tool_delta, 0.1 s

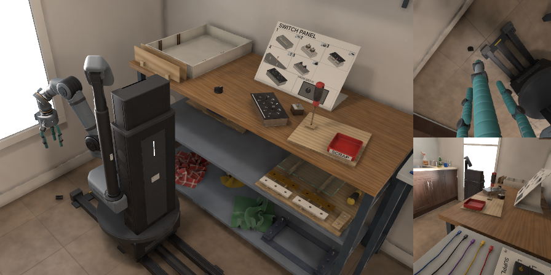R -784 1295 1622, -1 100 0, 72 0 70, 70. Base. Camera 1745, 3 60 80, 100 -5 0

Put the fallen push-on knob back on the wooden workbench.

R500500519 B500500500
